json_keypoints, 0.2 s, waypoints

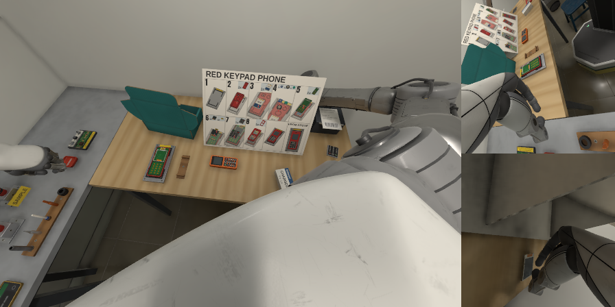R 587 -467 826, 70 1 -72, -9 99 -7, 0, tips 18 39 122, 19 62 124, 7 47 80, -11 43 71. L 562 337 958, 29 19 -94, 16 96 24, 2, tips 17 -37 122, 19 -64 124, 7 -47 81, -11 -43 71. Base. Head -29 60. Camera 113 -33 1442, 43 -24 -87, -48 -87 0
{"right": {"points": [503.0, -468.7, 912.3, 587.6, -477.3, 827.1, 585.8, -457.5, 825.6], "thumb": [17.8, 38.9, 121.9], "index": [19.1, 62.2, 123.8], "middle": [6.8, 46.8, 80.5], "ring": [-10.6, 43.3, 71.3]}, "left": {"points": [528.1, 315.0, 1070.9, 564.1, 348.0, 960.7, 560.6, 326.7, 955.4], "thumb": [17.5, -37.2, 122.3], "index": [18.8, -64.2, 124.1], "middle": [7.2, -47.2, 80.5], "ring": [-10.6, -43.3, 71.1]}, "base": [0.0, 0.0, 0.000], "head": [-0.506, 1.049]}

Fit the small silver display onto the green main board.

{"right": {"points": [509.1, -461.5, 900.6, 595.5, -468.1, 817.1, 592.9, -448.3, 815.2], "thumb": [17.6, 38.7, 122.0], "index": [18.7, 62.2, 123.4], "middle": [6.8, 46.8, 80.6], "ring": [-10.6, 43.3, 71.9]}, "left": {"points": [528.6, 315.1, 1070.8, 563.8, 348.0, 960.4, 560.3, 327.2, 955.2], "thumb": [17.9, -38.0, 122.3], "index": [18.8, -64.0, 124.0], "middle": [7.1, -47.3, 80.7], "ring": [-10.6, -43.3, 70.7]}, "base": [0.1, 0.2, 0.000], "head": [-0.503, 1.047]}
